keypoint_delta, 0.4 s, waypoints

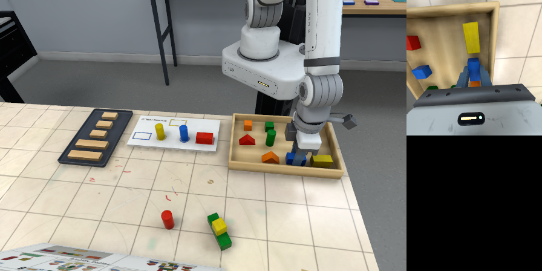R 233 538 441, -1 100 1, -11 0 -99, 24. Base. Camera 566, -3 71 71, 100 4 0

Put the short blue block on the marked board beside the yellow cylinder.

R481464505498500476503499523 B500500500
